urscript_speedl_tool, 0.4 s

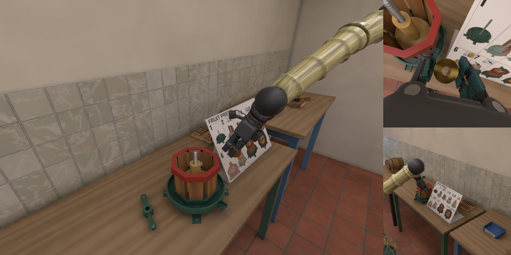R 152 376 563, -33 89 30, 67 0 74, 47. Base. Camera 575, -1 45 89, 100 2 0

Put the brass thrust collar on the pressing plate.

speedl(in_tool([0.155, -0.172, -0.046, 0.04, 0.01, -0.08]), a=5)
rq_move(170)
set_base([0.000, 0.000, 0.000])
